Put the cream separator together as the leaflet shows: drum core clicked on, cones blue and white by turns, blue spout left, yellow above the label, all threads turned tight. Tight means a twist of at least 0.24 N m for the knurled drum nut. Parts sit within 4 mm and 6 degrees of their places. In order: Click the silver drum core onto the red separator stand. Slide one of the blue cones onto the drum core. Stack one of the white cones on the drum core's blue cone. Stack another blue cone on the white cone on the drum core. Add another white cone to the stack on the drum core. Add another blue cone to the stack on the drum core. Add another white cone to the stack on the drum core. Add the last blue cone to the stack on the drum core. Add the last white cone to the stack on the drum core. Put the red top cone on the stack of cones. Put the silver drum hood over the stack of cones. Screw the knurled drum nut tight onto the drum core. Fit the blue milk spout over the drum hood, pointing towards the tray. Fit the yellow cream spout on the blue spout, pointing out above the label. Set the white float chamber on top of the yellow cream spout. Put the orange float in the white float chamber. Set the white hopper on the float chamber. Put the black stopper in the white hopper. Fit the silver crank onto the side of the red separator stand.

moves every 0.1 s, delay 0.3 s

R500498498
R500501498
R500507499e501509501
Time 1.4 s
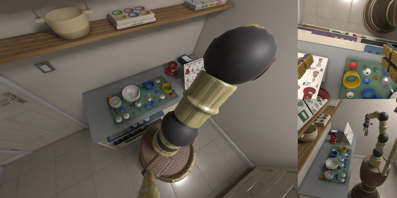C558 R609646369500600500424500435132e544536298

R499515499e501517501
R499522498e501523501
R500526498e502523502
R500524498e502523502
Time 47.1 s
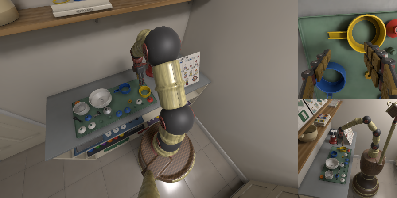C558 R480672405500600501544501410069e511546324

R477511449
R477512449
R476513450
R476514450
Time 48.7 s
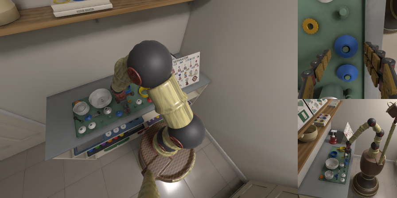C558 R453693350500600500544500410069e502544303

hold
hold
hold
R502503500
R502508501
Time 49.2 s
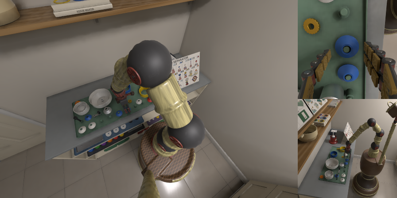C558 R453693351500600500544500410069e502545303

R502513501
R502514500
R502512500
R502509500
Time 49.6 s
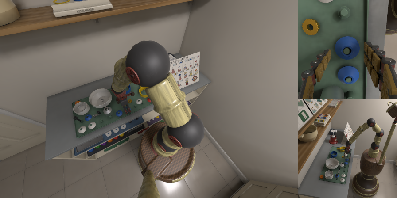C558 R453696351500600500544500410069e501545304

hold
hold
R501500500
R501500500501500501481
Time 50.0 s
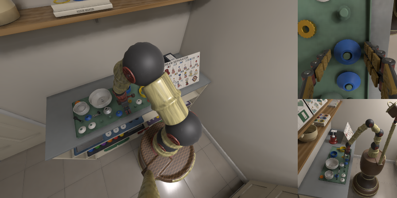C558 R453701351500600500544500410070e498548307

hold
hold
hold
hold
hold
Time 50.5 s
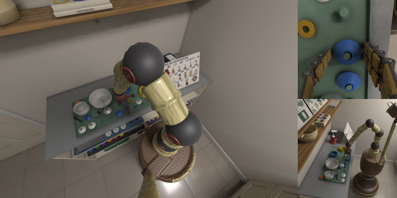C558 R453701351500600500544500410068e498548307

hold
R502499499500499500493
hold
R501499499500500500500
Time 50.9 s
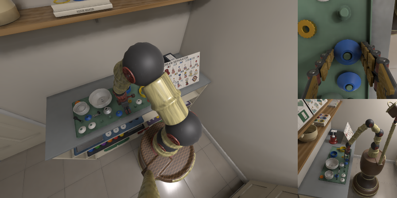C558 R453701352500600500544501410056e498548307

hold
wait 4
R501490500
R502481501
R505473507
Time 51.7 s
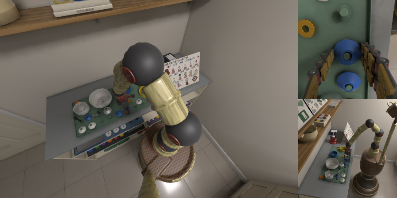C558 R453701351500600500544501410056e498548307

R509471516
R515470530
R519471541
R522472546
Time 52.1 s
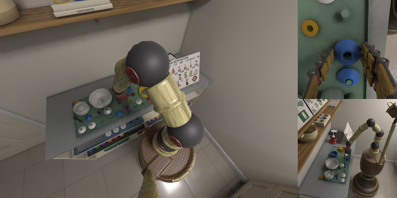C558 R454695352499600501544501410056e502545304

R523474547
R524476547
R524477548
R524478549
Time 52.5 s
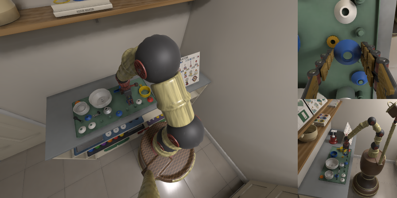C558 R461683367499600500544500410056e507542306

R524478549
R525479549
R525480549
R524481548
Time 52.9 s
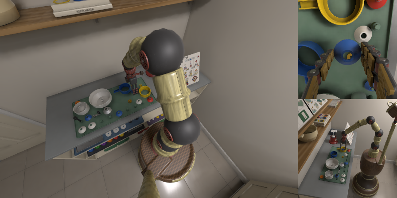C558 R471674387499600500544500410056e510542312

R524481548
R524482549
R524482549
R524482548
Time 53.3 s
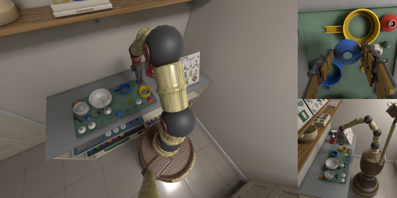C558 R481666407499600500544500410056e512545321

R524483548
R524483548
R524483548
R524484548
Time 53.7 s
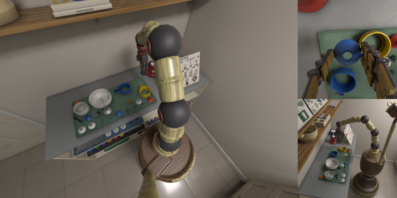C558 R491659427499600500544500410056e514549333

R524486548
R524488549
R523490548
R521494541
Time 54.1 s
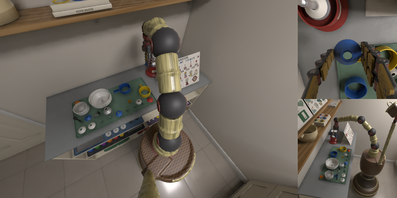C558 R501652447499600500544500410056e517557347

R516499532
R509506519
R503512508
R500515500
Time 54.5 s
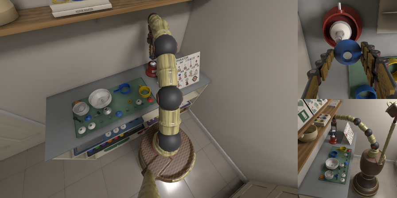C558 R511649467499600499544500410056e520571362

R500513498
R500508498
hold
hold
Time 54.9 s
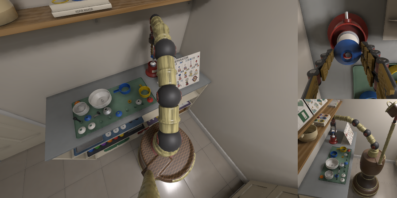C558 R514654472500600500544500410056e521577367

hold
hold
hold
R499498497
R499498496
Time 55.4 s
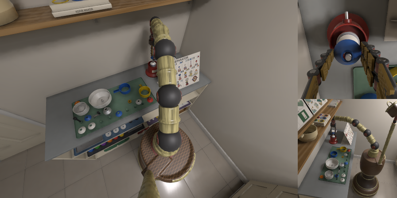C558 R514656473500600500544501410056e521577367

hold
hold
hold
R500501498
R500503498
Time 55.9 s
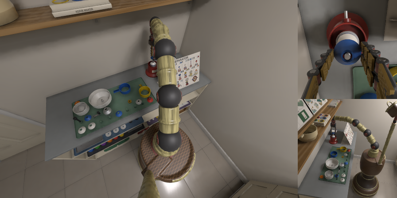C558 R514656472500600500544501410056e521576367

R500504498500501500500
R499503498
hold
hold
hold
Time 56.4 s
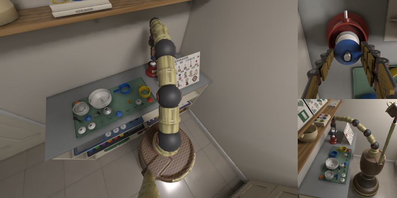C558 R514658472500600500544500410056e521577367

hold
R501507498
R501516499500499499500
R500523498
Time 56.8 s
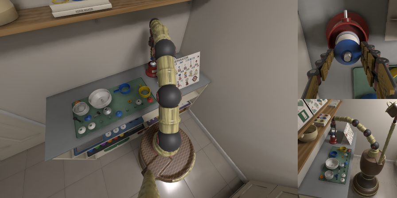C558 R513658472500600500543500410056e521577367

R500523498500500500500
R500519498
R500512498501500500514
R500505498
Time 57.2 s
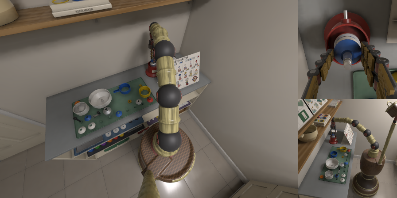C558 R513666472500600500544500410056e521579368

R500500498500500500500
hold
hold
hold
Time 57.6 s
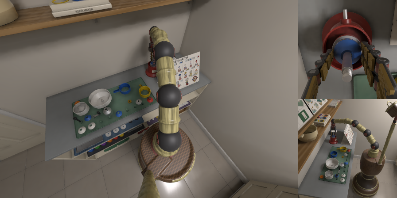C558 R514671472500600500544500410059e521580369

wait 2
R499489498
R499480498
R498474495501501500500
R496476489500502500500
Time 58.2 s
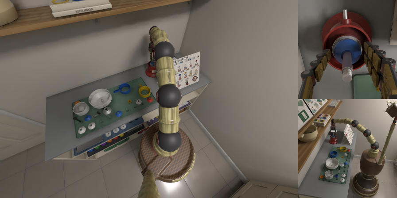C558 R514671472500600500544500410070e521581369

R488482477500503500500
R479491464500503500500
R473498455500504500500
R471502452500504500500
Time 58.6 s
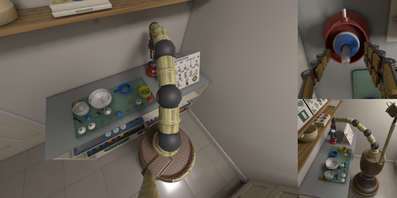C558 R513663470500600500543500410070e521576366

R470506452499503500500
R470509453499503500500
R471511454499503500500
R471512453499503500500
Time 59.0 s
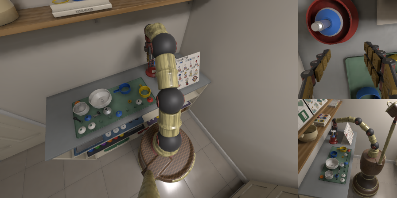C558 R503662454500600501538501407070e517563353

R472512452499503501500
R474512451499503501500
R477513450500503500500
R479514449500503500500
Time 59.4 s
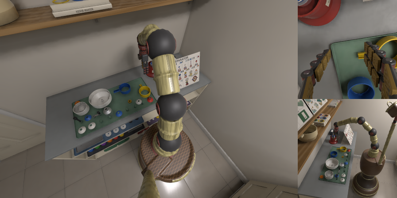C558 R490667436501600501534500406070e512555341

R481515449499503501500
R484515449499502501500
R488517448499502500500
R493518448499503500500
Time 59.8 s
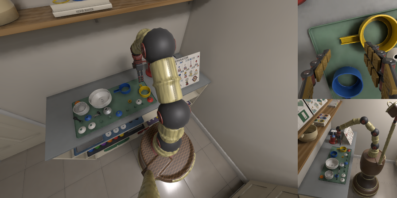C558 R480674416500600501529501404070e509550330

R498519448499504501500
R503520449499503501500
R508521454499503500500
R510521463499503500500
